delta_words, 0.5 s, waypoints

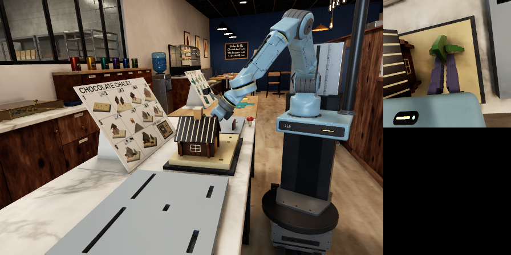R 59 225 861, -63 75 19, 29 0 96, 6. Base. Camera 1132, -1 27 96, 100 5 0

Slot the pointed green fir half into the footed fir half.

R down 1 open 12 B500500500
